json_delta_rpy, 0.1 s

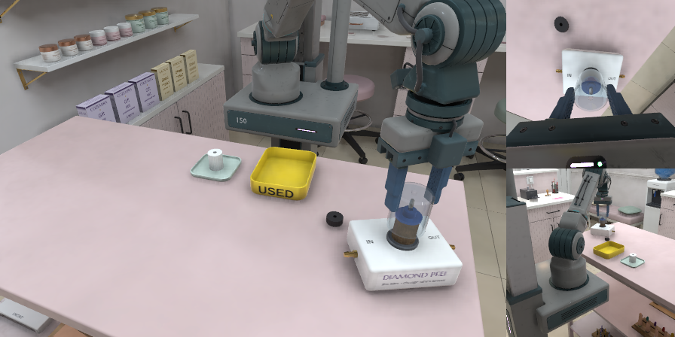R 582 402 134, 0 0 -100, -60 80 0, 53. Base. Camera 1031 366 445, -76 -36 -54, -40 92 -4

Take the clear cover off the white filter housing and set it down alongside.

{"arm": {"position": {"x": 0.0, "y": -0.1, "z": 21.0}, "grip": 0.39}}
